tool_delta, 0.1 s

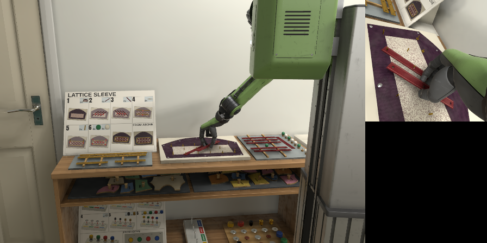R 116 505 1397, 0 100 0, -79 0 61, 15, tips 15 31 125, 23 61 125, 6 61 125, -10 40 63. Base. Camera 548, 0 27 96, 100 0 0

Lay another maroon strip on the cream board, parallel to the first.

R500500504499500500485t500503499i500499500m500499499r500500500 B500500500
